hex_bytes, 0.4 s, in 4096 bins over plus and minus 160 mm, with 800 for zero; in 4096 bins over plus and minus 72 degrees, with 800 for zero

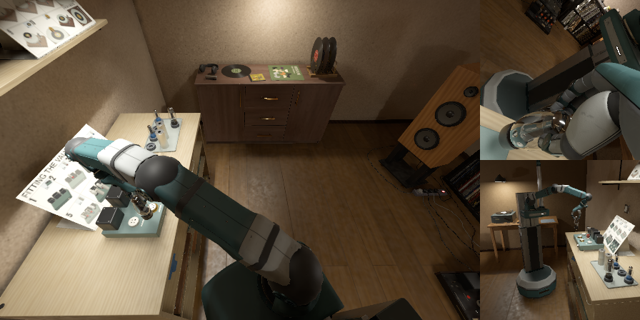R -370 631 368, -4 99 -15, 96 0 -29, 30, tips 15 24 124, 21 68 125, 4 68 125. Base. Camera 1704, 0 75 66, 100 0 0

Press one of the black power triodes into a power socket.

7FD8037FF800800800D80800800800800800800800800800845802822
